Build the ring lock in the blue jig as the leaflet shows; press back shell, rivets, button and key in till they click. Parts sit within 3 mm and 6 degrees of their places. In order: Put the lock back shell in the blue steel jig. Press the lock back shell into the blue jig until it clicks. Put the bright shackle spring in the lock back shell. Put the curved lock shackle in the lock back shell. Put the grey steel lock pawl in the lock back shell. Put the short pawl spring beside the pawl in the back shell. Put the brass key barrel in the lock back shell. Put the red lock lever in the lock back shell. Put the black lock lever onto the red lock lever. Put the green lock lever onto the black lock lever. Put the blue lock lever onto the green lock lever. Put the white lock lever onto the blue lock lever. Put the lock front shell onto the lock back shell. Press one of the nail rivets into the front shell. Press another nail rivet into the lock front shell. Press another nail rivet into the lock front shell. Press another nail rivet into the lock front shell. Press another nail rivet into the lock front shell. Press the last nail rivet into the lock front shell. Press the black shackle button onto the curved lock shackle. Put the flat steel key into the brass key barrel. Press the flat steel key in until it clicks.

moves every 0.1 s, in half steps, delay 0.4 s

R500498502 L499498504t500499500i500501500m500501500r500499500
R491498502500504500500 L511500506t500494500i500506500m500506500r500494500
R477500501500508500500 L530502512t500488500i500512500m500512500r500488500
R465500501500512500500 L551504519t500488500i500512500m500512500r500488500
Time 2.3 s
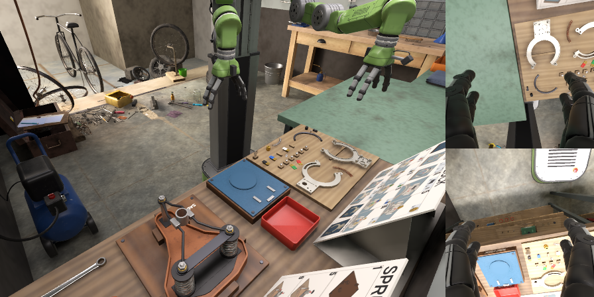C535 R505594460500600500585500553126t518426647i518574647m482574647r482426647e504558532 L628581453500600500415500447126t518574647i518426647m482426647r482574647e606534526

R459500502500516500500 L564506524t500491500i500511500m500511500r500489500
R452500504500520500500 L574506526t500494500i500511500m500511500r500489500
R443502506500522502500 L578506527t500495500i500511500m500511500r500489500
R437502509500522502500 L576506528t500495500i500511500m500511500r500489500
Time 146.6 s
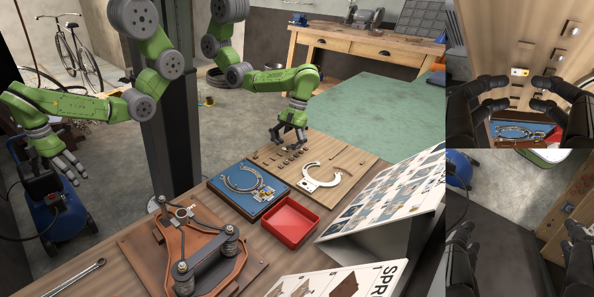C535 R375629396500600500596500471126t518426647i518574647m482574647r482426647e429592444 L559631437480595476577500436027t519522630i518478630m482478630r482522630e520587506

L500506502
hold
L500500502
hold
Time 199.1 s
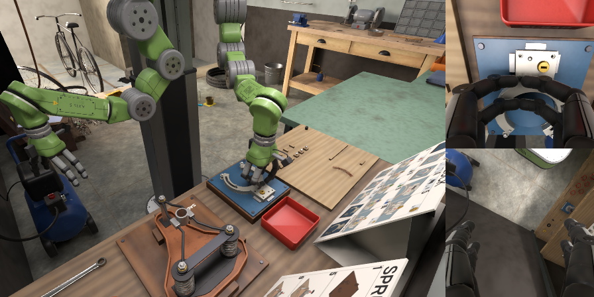C535 R375629397500600500596500471126t518426647i518574647m482574647r482426647e430592444 L530630389501600499426500433002t519509629i518490629m482494629r482506629e517573465

L501494504504500503500
L502490502
L502490502
hold
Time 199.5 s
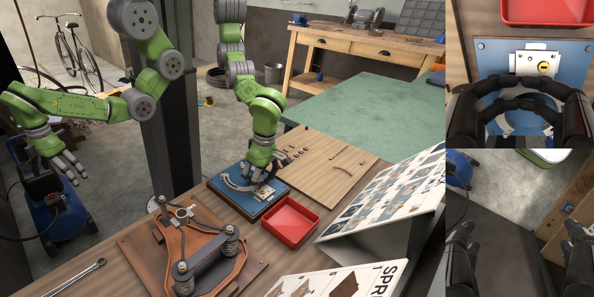C535 R375629396500600500596500471126t518426647i518574647m482574647r482426647e429592444 L530630389501600499426500433002t519509629i518490630m482494629r482506629e517573465

hold
hold
Lt500496497i500505497m500503499r500497499
Lt500499499i500502499m500501500r500499500
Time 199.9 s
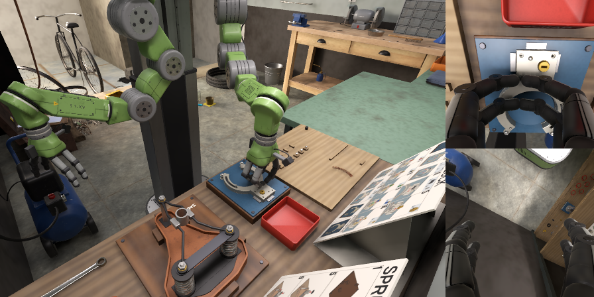C535 R375629396500600501596500471126t518426647i518574647m482574647r482426647e430592444 L530629389500600500426500433002t519509632i518492631m482494629r482506629e517572465

Lt500501500i500499500m500499500r500501500
Lt500504501i500495501m500497500r500503500
Lt500506500i500492500m500493500r500506500
Li500494500r500506501
Lm500495501
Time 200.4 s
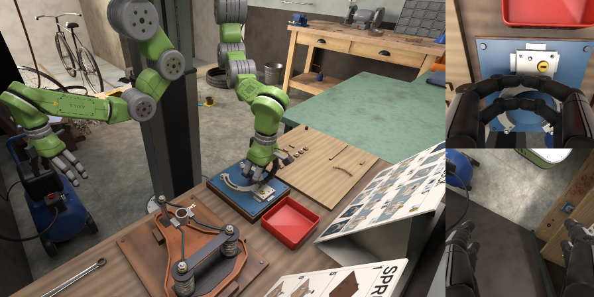C535 R375629396500600501596500471126t518426647i518574647m482574647r482426647e430592444 L530628389500600500426500433000t519508631i518493630m482494630r482507630e518572465

Li500499500
L501498504
L504486509500498500500r500501500
L511476517500494500500
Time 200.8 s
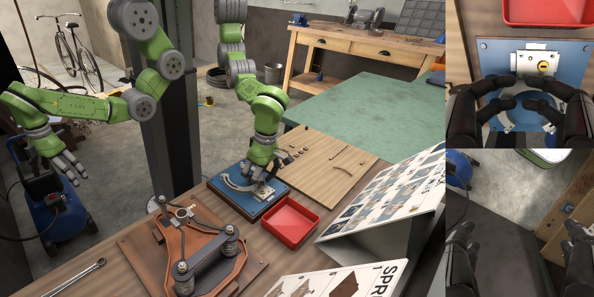C535 R375629396500600501596500471126t518426647i518574647m482574647r482426647e430592444 L530628389500600500426500433011t519514631i518486631m482488630r482512630e518572465

L529480539500488500500
L548488561500484500500t500499500
L560496576500478500500
L566502583502472500500
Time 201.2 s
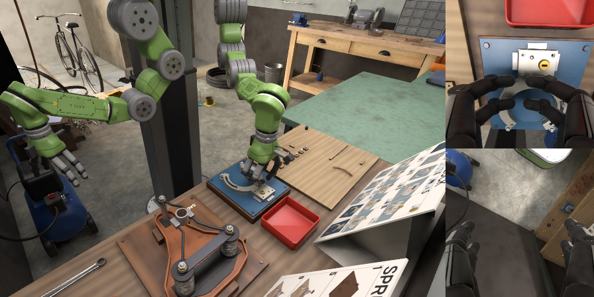C535 R375629396500600501596500471126t518426647i518574647m482574647r482426647e430592444 L531626390500600500426500432012t519515631i518486631m482486630r482514630e518571465

L567506588502468500500
L568506586502468500500
L566506583502468500500
L565506581502470498500
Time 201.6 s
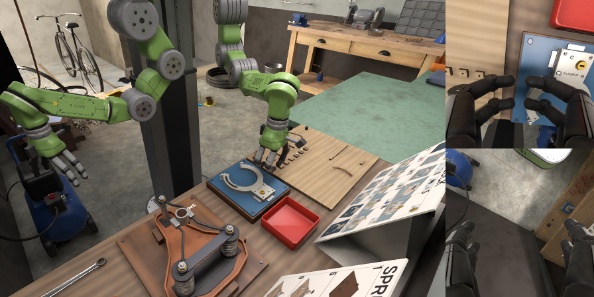C535 R375629396500600501596500471126t518426647i518574647m482574647r482426647e430592444 L542624403500600499437499422012t519514631i518486631m482486630r482514630e520574475

L560510574502476498500
L550514564502482500500
L534522544502486500500
L519526526502492498500
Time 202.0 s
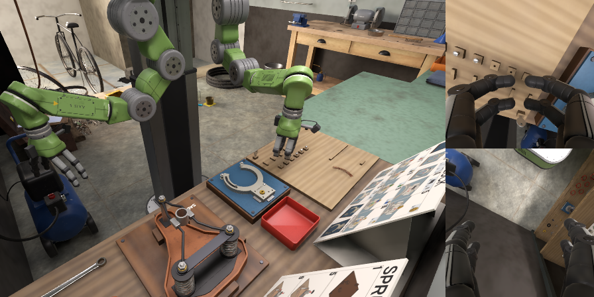C535 R375629396500600501596500471126t518426647i518574647m482574647r482426647e429592444 L556625421500600499457499410011t519514631i518486631m482486630r482514630e523577488

L508518512500496498500
hold
hold
hold
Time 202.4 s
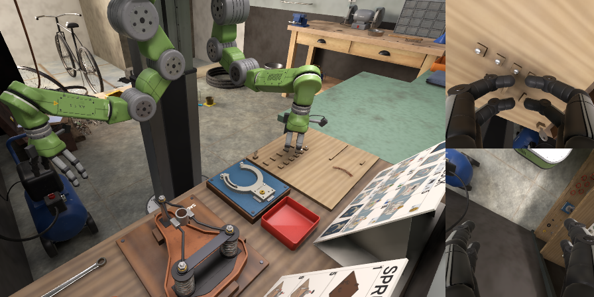C535 R375629396500600500596500471126t518426647i518574647m482574647r482426647e429592444 L566629432499600500469500405011t519514631i518486631m482486630r482514630e524580495

L501498504500516500500t500501500m500499500
L501500506500530500500
L501500506502534500500
L501500506502532500500
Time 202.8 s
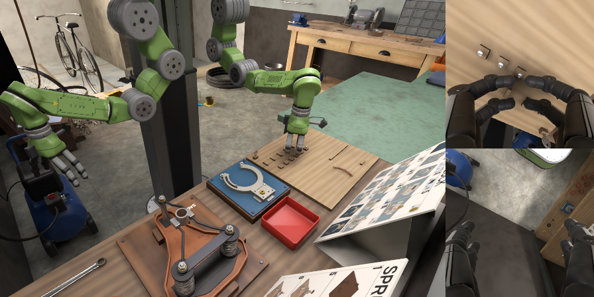C535 R375629396500600501596500471126t518426647i518574647m482574647r482426647e430592444 L566631433500600500470500405011t519514631i518486631m482486630r482514630e523581496

L501498504500520500500
hold
hold
L502502502
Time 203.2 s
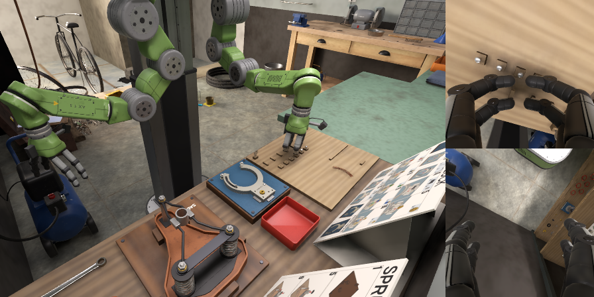C535 R375629396500600501596500471126t518426647i518574647m482574647r482426647e430592444 L567631434500600501451501413012t519515631i518486631m482485631r482514630e523580496

L501506504498500500500
L499508504
L499508504
L500508502
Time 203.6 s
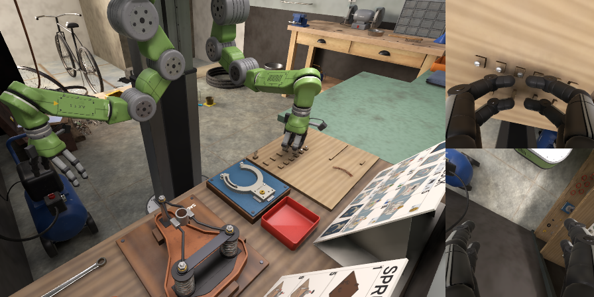C535 R375629396500600501596500471126t518426647i518574647m482574647r482426647e430592444 L567631434500600501446501416012t519515631i518486631m482485631r482514630e523580496

L500506500
L500506500
L500504502
hold
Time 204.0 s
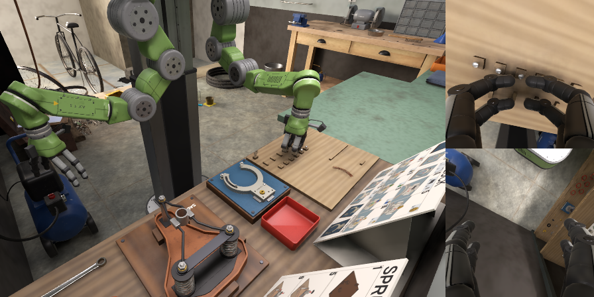C535 R375629396500600501596500471126t518426647i518574647m482574647r482426647e430592444 L567633434500600500446500416012t519515631i518486631m482485631r482514630e523581497

hold
L500500502t500495500i500505500m500505500r500495500
hold
Lt500495500i500505500m500505500r500495500
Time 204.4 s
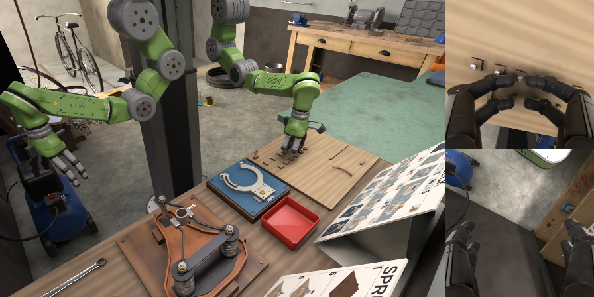C535 R375629396500600501596500471126t518426647i518574647m482574647r482426647e430592444 L567634434500600500446500416012t519515631i518486631m482485631r482514630e523581497

Lt500496500i500505500m500505500r500495500
Lt500496500i500505500m500505500r500495500
Lt500501500i500501500m500505500r500495500
Lt500499498i500504497m500502498r500498498
Lt500497496i500506495m500504496r500496496
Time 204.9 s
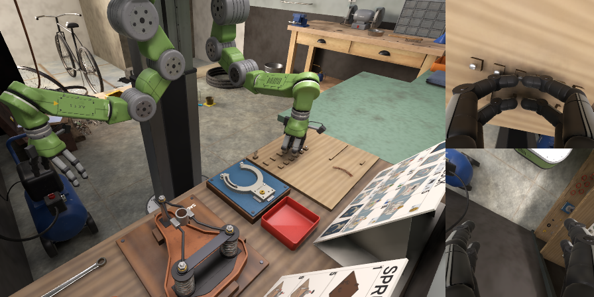C535 R375629396500600501596500471126t518426647i518574647m482574647r482426647e430592444 L567634434500600500446500416002t519509631i518491631m482490631r482509631e523581497

Lt500496497i500505496
Lt500495497i500506497m500505497
L500490502m500504498r500496498
L498472500t500495498
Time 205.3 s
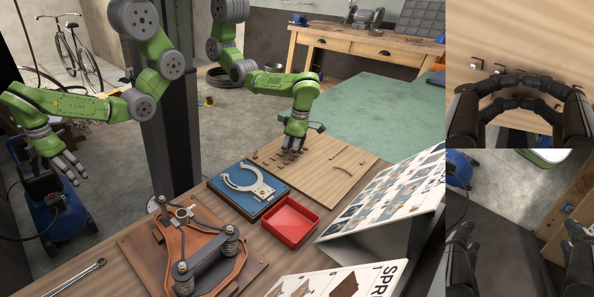C535 R375629396500600500596500471126t518426647i518574647m482574647r482426647e430592444 L567634434500600500446500416002t519510631i518492631m482493631r482506631e523581497

L485464485500502500500
L464466460500506500500
L446474437500510500500
L436482425500510500500
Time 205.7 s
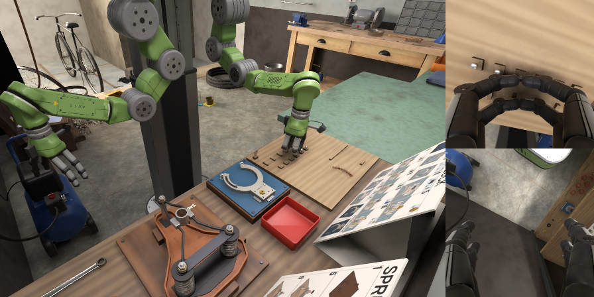C535 R375629396500600501596500471126t518426647i518574647m482574647r482426647e430592444 L567633434500600500446500416002t519509631i518491631m482494629r482506629e523581497

L431486420500512500500
L429488418500512502500
L431488420498514502500
L431488420498514502500
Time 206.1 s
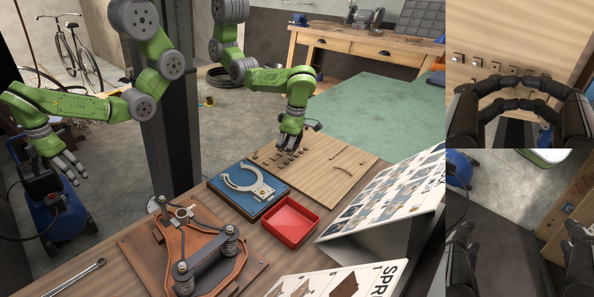C535 R375629396500600500596500471126t518426647i518574647m482574647r482426647e430592444 L558626424500600500442500419002t519509631i518491631m482494629r482506629e523578492

L431488420498512502500
L433488420498512500500
L438490428498512500500
L444494435498510502500
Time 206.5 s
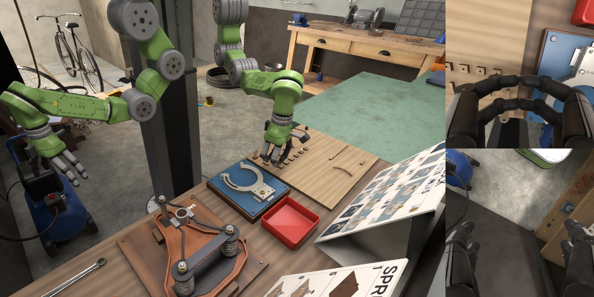C535 R375629396500600501596500471126t518426647i518574647m482574647r482426647e430592444 L543624406500600501434501425002t519509631i518491631m482494629r482506629e521575480

L457504452496506501500
L472514468496504501500
L485516485
L495508495
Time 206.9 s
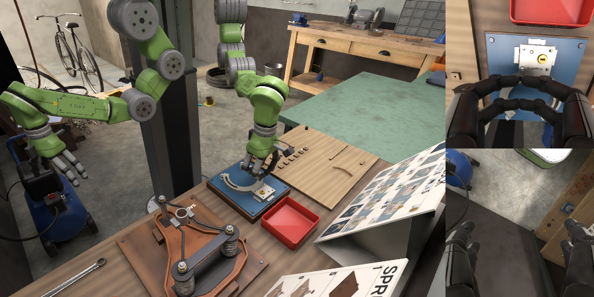C535 R375629396500600501596500471126t518426647i518574647m482574647r482426647e430592444 L528622388501600502428501431002t519509631i518491631m482494629r482506629e517570465

hold
hold
hold
hold
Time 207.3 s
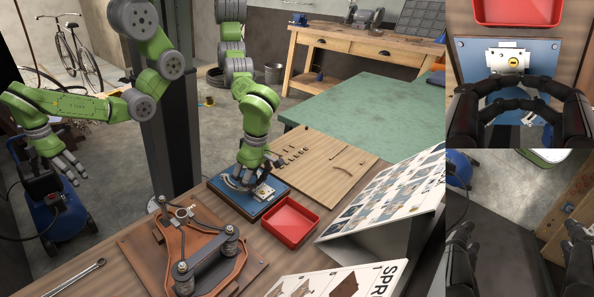C535 R375629396500600500596500471126t518426647i518574647m482574647r482426647e430592444 L522625382500600501426500433002t519509631i518491631m482494629r482506629e515568458

L501502504
L501504504
L500504502
L500504502
L500504502
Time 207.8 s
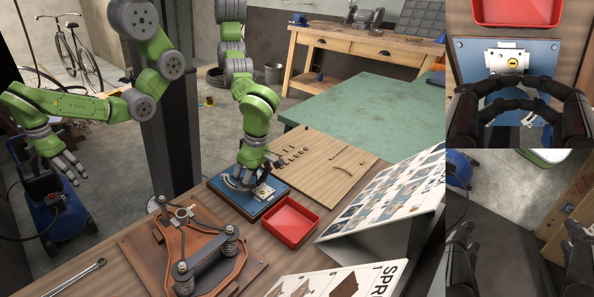C535 R375629396500600501596500471126t518426647i518574647m482574647r482426647e430592444 L522625382500600500426500433002t519509631i518491631m482494629r482506629e515568458

L499504504
L499504504
L501504504
L502502502
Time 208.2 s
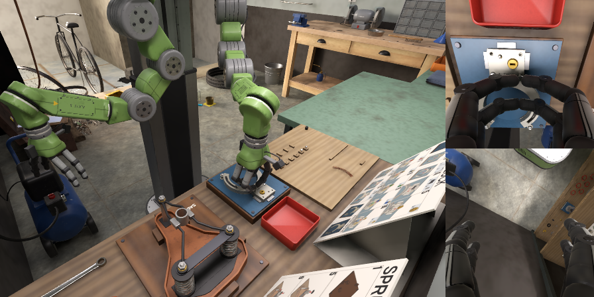C535 R375629396500600501596500471126t518426647i518574647m482574647r482426647e430592444 L523626382500600500426500433002t519509631i518491631m482494629r482506629e515569458

hold
hold
hold
hold
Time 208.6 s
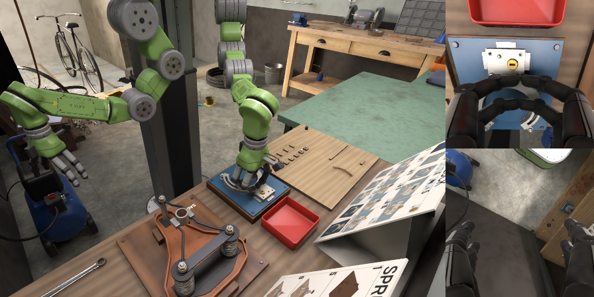C535 R375629396500600501596500471126t518426647i518574647m482574647r482426647e430592444 L522627382500600500426500433002t519509631i518491631m482494629r482506629e515570459

hold
hold
L499498504
hold
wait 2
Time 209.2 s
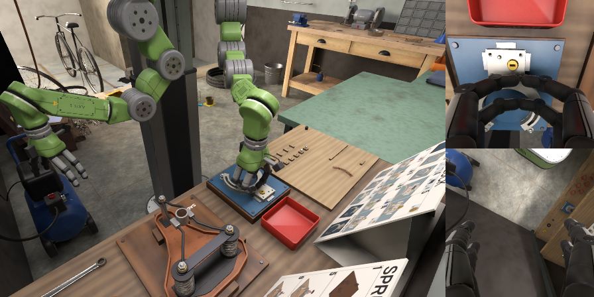C535 R375629396500600501596500471126t518426647i518574647m482574647r482426647e430592444 L523627382500600500426500433002t519509631i518491631m482494629r482506629e515570459

L502502502
L502504502
L501508504
L501512504
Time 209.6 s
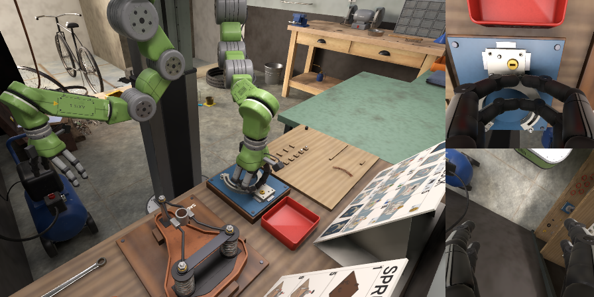C535 R375629396500600501596500471126t518426647i518574647m482574647r482426647e430592444 L522627382500600500426500433002t519509631i518491631m482494629r482506629e515570459

L502514502
L499518504
L501524504
L501528504
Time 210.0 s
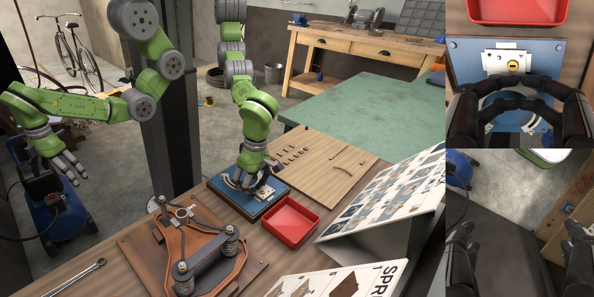C535 R375629396500600501596500471126t518426647i518574647m482574647r482426647e430592444 L523629382500600500426500433002t519509631i518491631m482494629r482506629e515570459

hold
hold
L501514504e500492498
L501502504
